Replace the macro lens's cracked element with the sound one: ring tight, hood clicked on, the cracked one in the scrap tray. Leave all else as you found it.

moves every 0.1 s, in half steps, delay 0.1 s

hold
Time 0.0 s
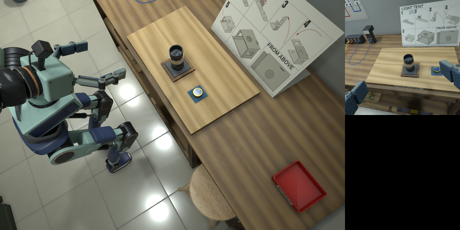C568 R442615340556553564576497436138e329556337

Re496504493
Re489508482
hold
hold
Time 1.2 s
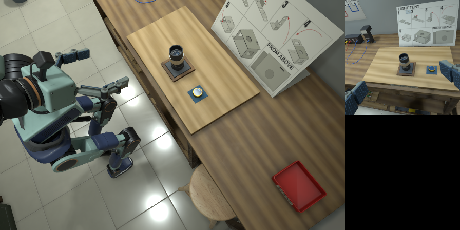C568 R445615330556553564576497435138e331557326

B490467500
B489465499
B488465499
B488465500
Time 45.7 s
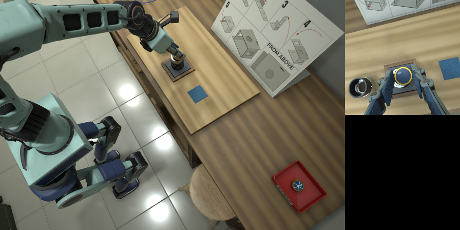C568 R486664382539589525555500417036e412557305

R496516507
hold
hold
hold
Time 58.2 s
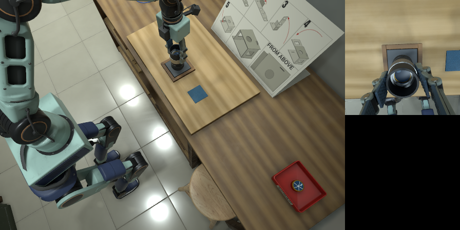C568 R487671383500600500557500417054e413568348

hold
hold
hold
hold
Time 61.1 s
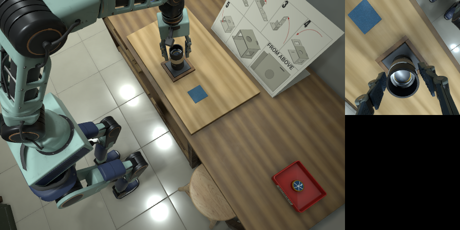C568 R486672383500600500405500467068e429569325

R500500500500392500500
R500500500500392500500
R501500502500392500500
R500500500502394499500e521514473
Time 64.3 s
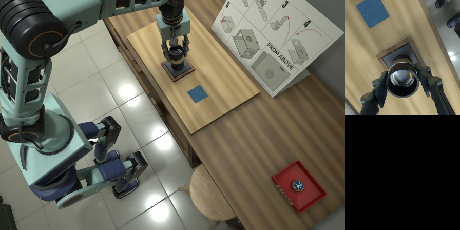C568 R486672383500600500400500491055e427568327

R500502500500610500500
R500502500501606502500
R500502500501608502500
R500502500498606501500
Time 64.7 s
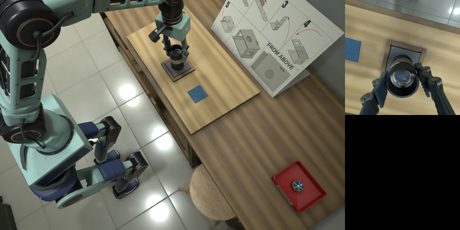C568 R486672383500600500425500567055e424567332

R500502500499608502500
R500502500501610502500
R500502500500608500500
R500502500500610500500e489498513
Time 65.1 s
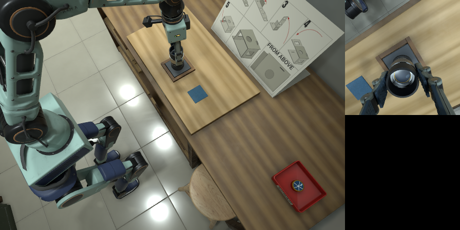C568 R486672383500600500486500599055e422567335

R500502500500608500500
R500502500500606500500
R500502500500608500500
R500502500498608501500
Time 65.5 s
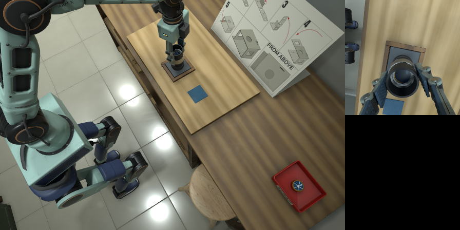C568 R486672383500600500563500578055e419566339

R500502500498610501500
R500502500498606501500
R500502500498606501500
R500502500498608501500
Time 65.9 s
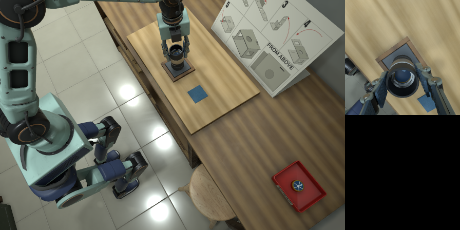C568 R486672383500600501600500508055e416567343

R500502500498610501500
R500502500498608501500
R500502500498602501500
R500502500501562502500e498504507
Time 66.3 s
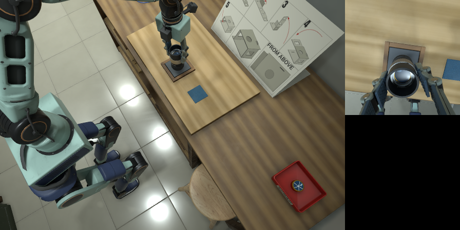C568 R486672383500600500574500433055e413567348

R500502500500524500512
hold
R500500500
hold
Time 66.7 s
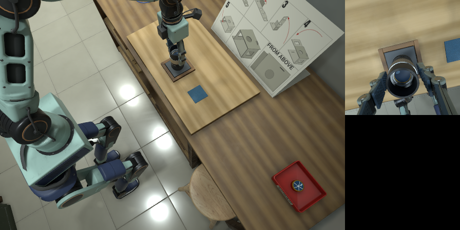C568 R486672383500600500552500415067e412568349

hold
hold
R500500500500454500500
R500500500500410500500
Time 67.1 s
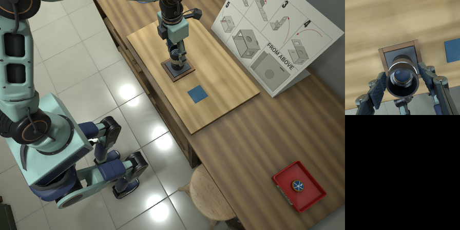C568 R486672383500600500563500423067e413568349

R500498500501394502500
R500498500501392502500
R500500500502392499500
R500502500502390499500
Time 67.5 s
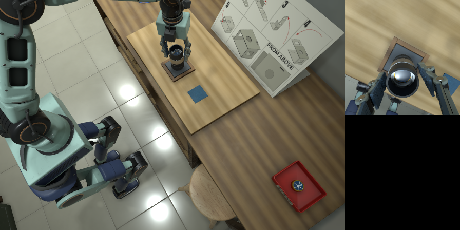C568 R486672383500600500600500492067e416567344

R500500500500392500500
R500500500500392500500
R500500500500392500500
R500500500500392500500
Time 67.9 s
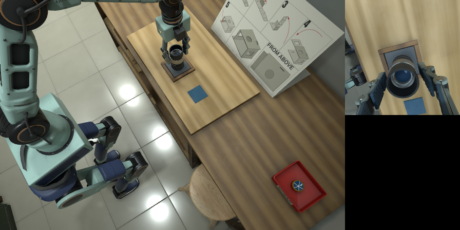C568 R486672383500600500574500568067e418566340

R501500502502394499500
R500500500502392501500
R500500500500392500500e520502476
R500500500500392500500
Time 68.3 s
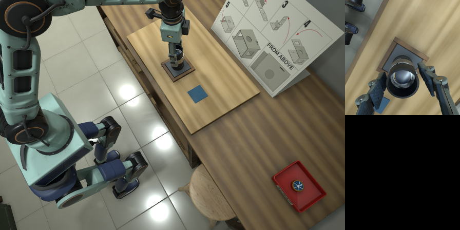C568 R486672383500600500503500600067e421566335

R500500500500392500500
R500500500500394500500
R500500500500392500500
R500500500500392500500
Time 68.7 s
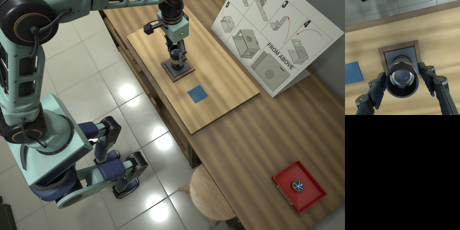C568 R486672383500600500437500577067e424567332

R500500500500394500500
R500500500500390500500
R500500500500390500500
R502500499500394500500
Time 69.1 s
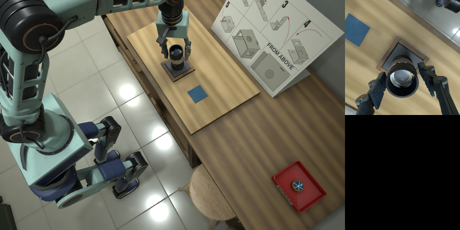C568 R486672383500600500400500497067e428568327

R500500500500394500500
R500502500500392500500
R500502500500392500500
R500500500500390500500e523514473
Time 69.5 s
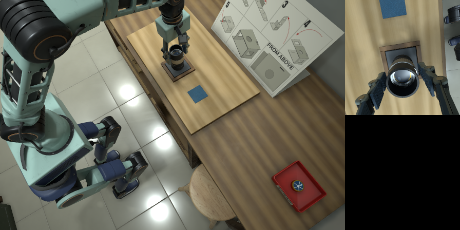C568 R486672383500600500426500433067e430569324

R500500500500392500500
R502500499500394500500
R500500500500392500500
R500500500500392500500
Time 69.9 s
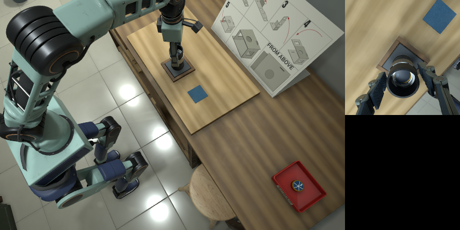C568 R486672383500600500497500400067e435572319

R500500500501392502500
R500500500501398502500
R500500500502436499500
hold
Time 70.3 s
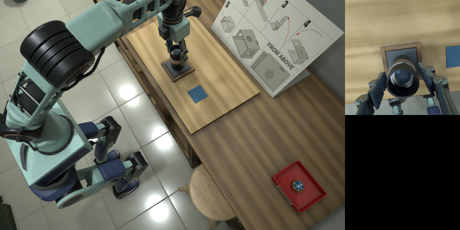C568 R486672383500600500566500425067e439576314

hold
hold
R500500500500500500460
R500500500500500500460
R500500500500500500460
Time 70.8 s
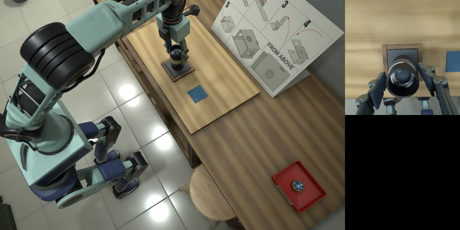C568 R486672383500600500569500428067e439576313

R500500500500500500460
R500500500500500500490
R500500500500500500490
R500500500500524500490
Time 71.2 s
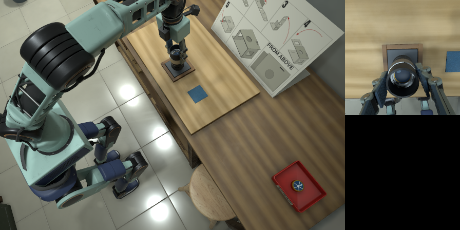C568 R486672383500600500569500428055e439576313

R500500500500568500500
R500502500498598501500
R500502500499606502500
R500502500500608500500
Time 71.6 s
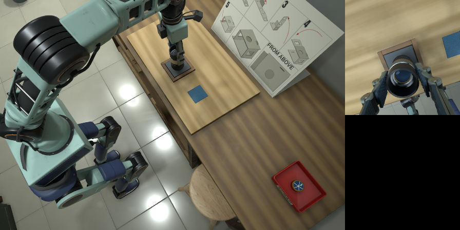C568 R486672383500600500524500403054e436573317

R500502500500608500500
R500502500498610501500
R500502500498610501500
R500502500498606501500e487492518
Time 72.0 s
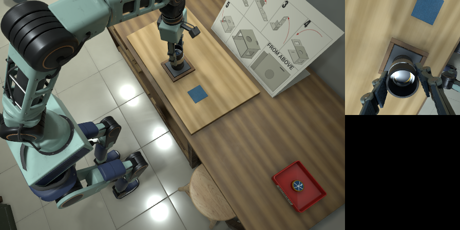C568 R486672383500600501445500416054e431570322

R500502500498608501500
R500502500498608501500
R501502502498608501500
R501502502499608502500
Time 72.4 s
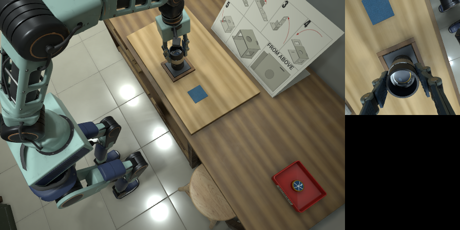C568 R486672383500600500402500482054e428568327

R500502500501606502500
R500502500500606500500
R500502500500606500500
R501502502501608502500
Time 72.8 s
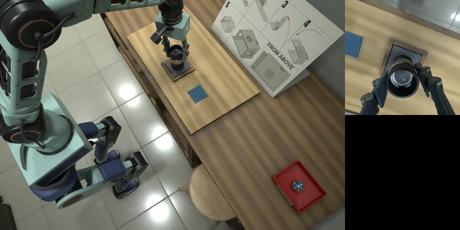C568 R486672383501600500414501550054e425567330

R500502500501610502500
R500502500501608502500
R500502500500608500500
R500502500500608500500
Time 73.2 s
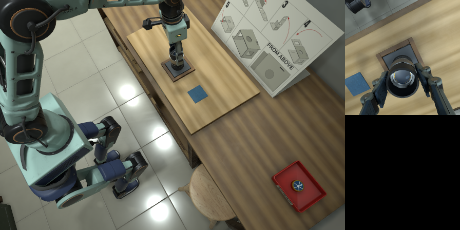C568 R486672383500600500477500597054e422567335

R500502500500610500500e491500513
R500502500500610500500
R500502500500608500500
R500502500500608500500
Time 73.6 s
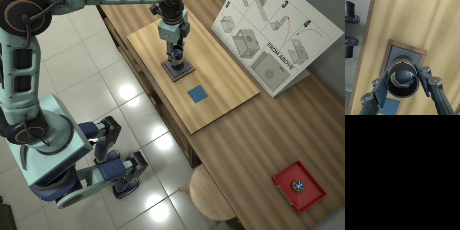C568 R486672383500600500554500584054e420566338

R500502500500608500500
R500502500498608501500
R500502500498608501500
R499502498498610501500
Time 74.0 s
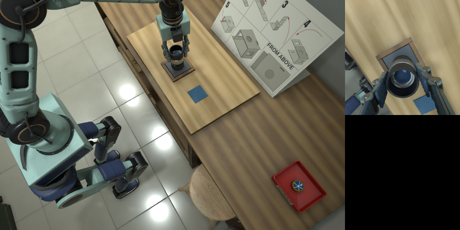C568 R486672383500600500600500508054e416567344

R499502498498608501500
R499502498498606501500
R500502500500610500500
R500502500500584500500
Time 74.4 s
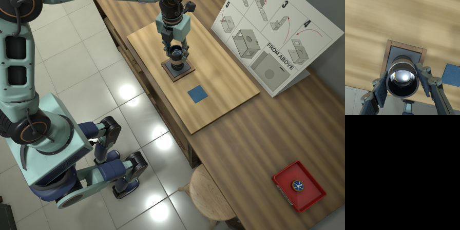C568 R486672383500600500581500441054e414567347

R500502500500544500500
hold
R500502500500506500500
hold
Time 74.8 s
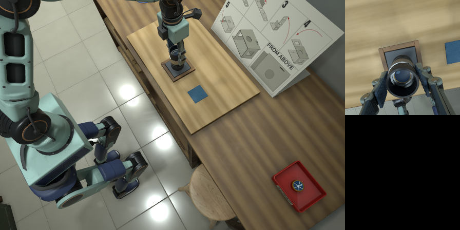C568 R486672383500600500555500416055e412568350

hold
R500502500501504502512
hold
hold
hold
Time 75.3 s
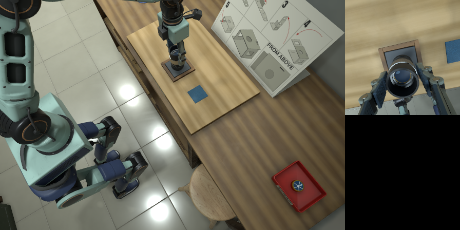C568 R486672383500600500554500416064e412568350

R500490500
R502478499
R502470499
R500472500
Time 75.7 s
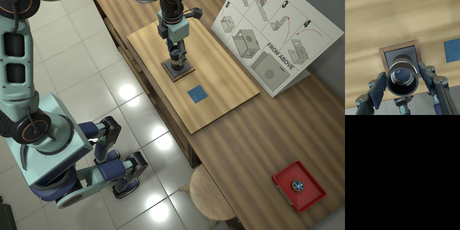C568 R487670383500600500553501415067e412568349

R501480502
R500492500
hold
R500500500500500500460
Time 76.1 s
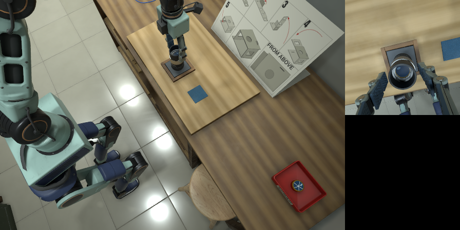C568 R487666383500600501553501415067e411567348

R500500500500500500460
R500500500500500500460
R500500500500500500460
R500500500499500498490
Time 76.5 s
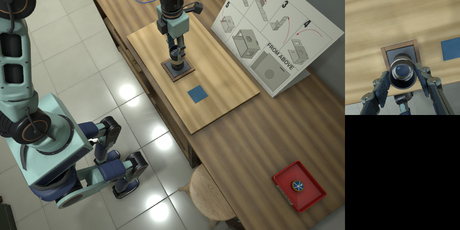C568 R487666383500600501553501415052e411567348

R500500500500500500490
R502500499498500501490
R500496500
R500492500
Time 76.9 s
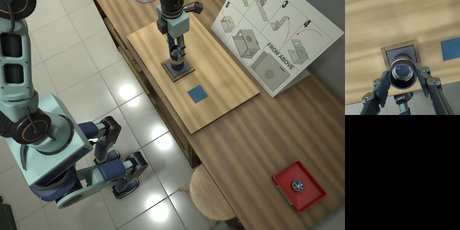C568 R487666383500600500553500415052e411567348

hold
R500498500
hold
hold
R500494500502488499500
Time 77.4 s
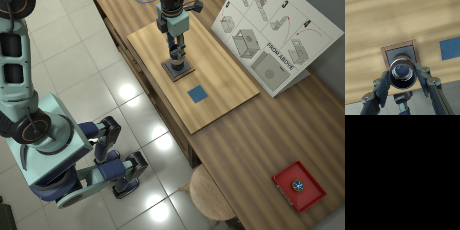C568 R487665383500600500553500415052e411567348

R500490500502480499500
R500492500500484500500
hold
hold
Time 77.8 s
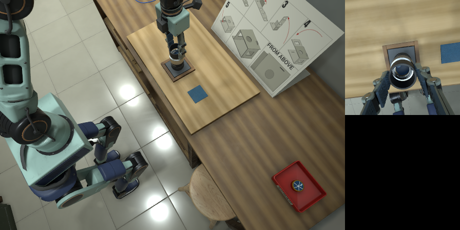C568 R487663383500600500561500421052e411566347

hold
R500506500500510500500
R500512500500516500500
R501516502500514500500
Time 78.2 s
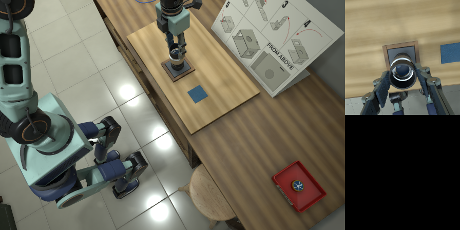C568 R487664383500600500558500418052e411567348

R500518500500508500500
R500518500500504500500
R500524500
hold
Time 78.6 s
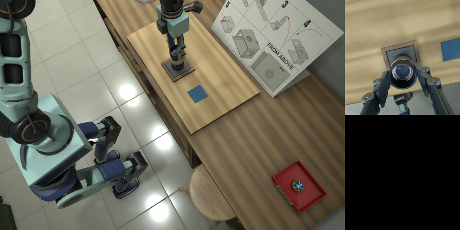C568 R487665383500600501553500415052e411567349

hold
R500514500
R500504500
R500496500
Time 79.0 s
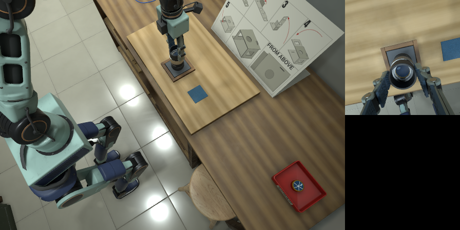C568 R487666383500600501553500415052e411567349

R500488500
hold
hold
R500496500
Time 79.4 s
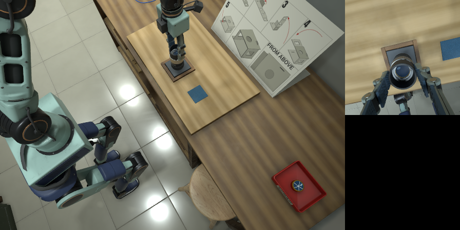C568 R487664383500600500553500415052e411567348

hold
R500498500
R500504500
R500510500500500500515
R500508500
hold
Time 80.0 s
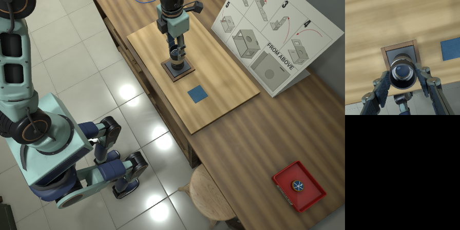C568 R487666383500600500553500415057e411567349

hold
R500498500
R500482500500496500500
R500462500500490500506
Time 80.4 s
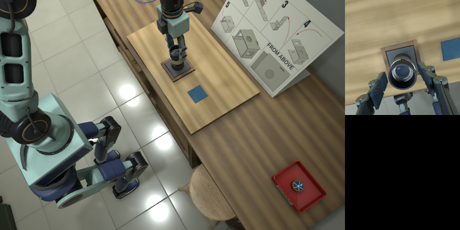C568 R487666383500600500553500415067e411567349

R495440497500482500500
R493426496500476500515
R487426491500474500500
R484434488500472500512
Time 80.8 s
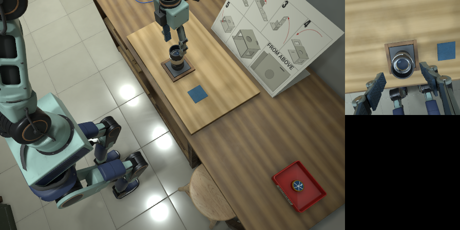C568 R486652382500600500565500424084e408563344

R484450488500478500500
R490468493500486500500
R495484497501492502500
hold
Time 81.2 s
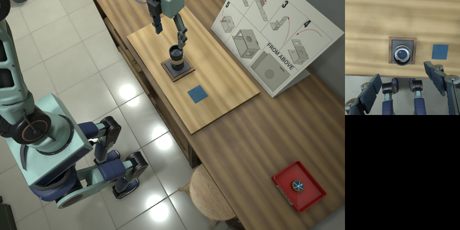C568 R483642380501600500575500434090e405560340

hold
hold
hold
hold
